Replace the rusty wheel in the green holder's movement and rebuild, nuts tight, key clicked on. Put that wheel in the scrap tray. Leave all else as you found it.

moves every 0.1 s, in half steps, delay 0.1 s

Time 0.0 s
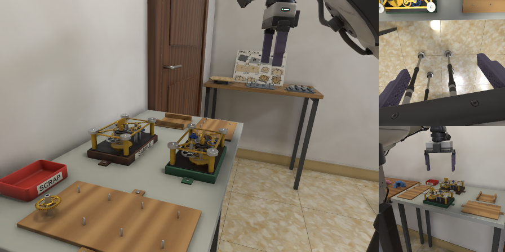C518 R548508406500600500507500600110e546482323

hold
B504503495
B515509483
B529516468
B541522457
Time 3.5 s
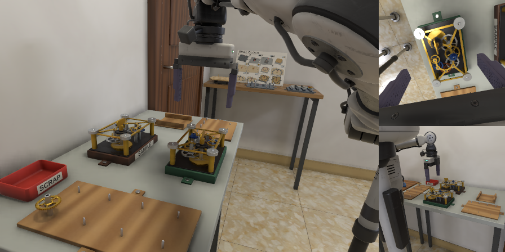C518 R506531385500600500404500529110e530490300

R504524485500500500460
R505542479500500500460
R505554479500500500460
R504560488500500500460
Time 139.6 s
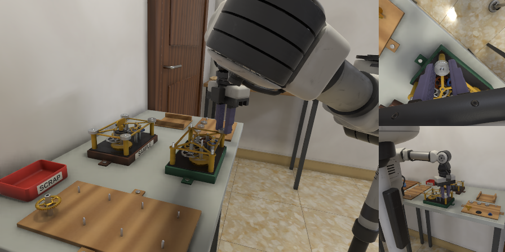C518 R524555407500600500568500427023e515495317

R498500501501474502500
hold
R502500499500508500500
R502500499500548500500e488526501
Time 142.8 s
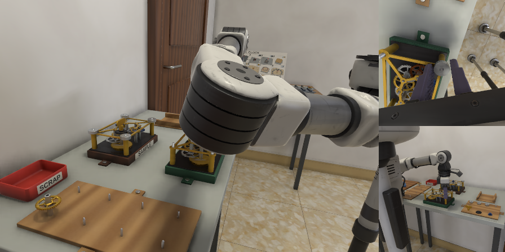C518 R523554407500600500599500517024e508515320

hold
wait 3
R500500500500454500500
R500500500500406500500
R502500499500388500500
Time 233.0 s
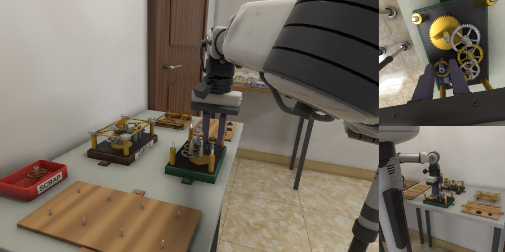C518 R515557390500600500404500528025e525499301

R502510499
R502508499
hold
R500500500
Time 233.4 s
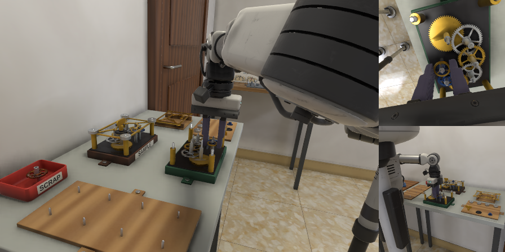C518 R515559390500600500404500528025e525500301

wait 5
R500500500500500500510
R502500499500500500508
hold
hold
hold
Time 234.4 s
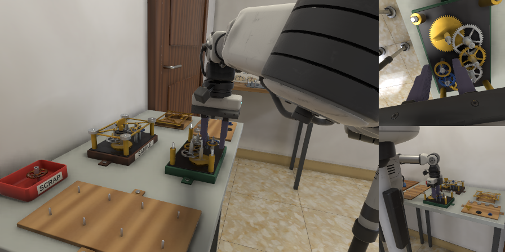C518 R515559390500600500404500528034e525499301

R498492501
R500482500
R500466500
R500450500500500500540
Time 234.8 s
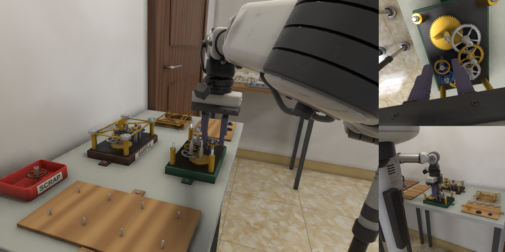C518 R515556390500600500404500528033e525499301

R492450520500500500540
R482464548500500500540
R472482577500500500540
R467494590500500500540e435506590
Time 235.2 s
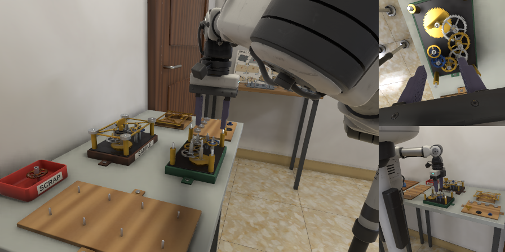C518 R512547397500600500404500528060e523494305

R466502596500500500540e431526595
R464506597500500500537
R464508597
R464510597
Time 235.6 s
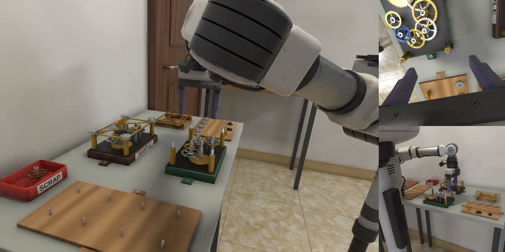C518 R505547418501600500404501528093e510496326

R462514598
R464516597
R464516597
R464518597
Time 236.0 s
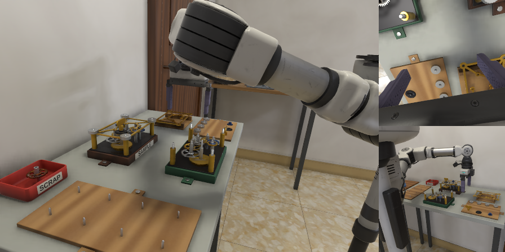C518 R497550439501600499404501528110e504497347

R465522594
R465528594
R466532588
R469536579
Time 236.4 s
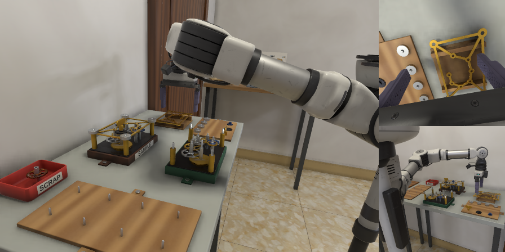C518 R490555459501600500404501528110e502501368

R477536559
R485534535
R490524514
R496510505501500502500
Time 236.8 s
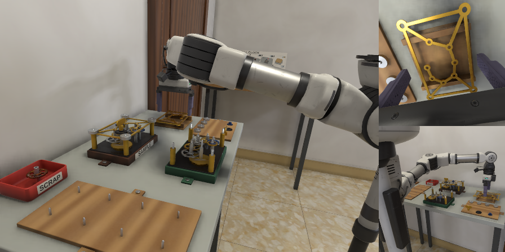C518 R486562470501600500404501528110e503506382

hold
R500500500
hold
hold
R500508500
